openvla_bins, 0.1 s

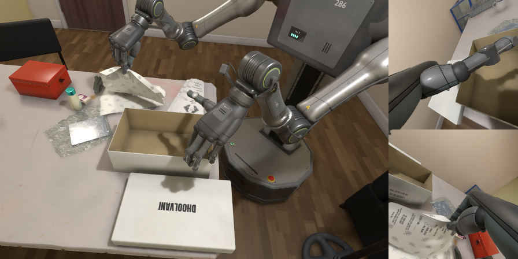R -262 -228 831, -30 73 61, -48 45 -76, 0, tips 19 47 149, 20 62 150, 8 54 74, -12 51 66, -26 50 60. L 37 49 623, -7 67 74, 78 -43 46, 82, tips 146 -24 50, 25 -124 148, 5 -124 149, -15 -125 145, -32 -83 130. Camera 1367, 7 -67 -74

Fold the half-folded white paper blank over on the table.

128 125 126 118 128 127 0 128 128 128 128 128 128 128 128 128 128 128 128 128 128 128 128 128 128 128 128 128 184 128 128 128 128 128 128 128 128 128 128 128 128 128 128 128
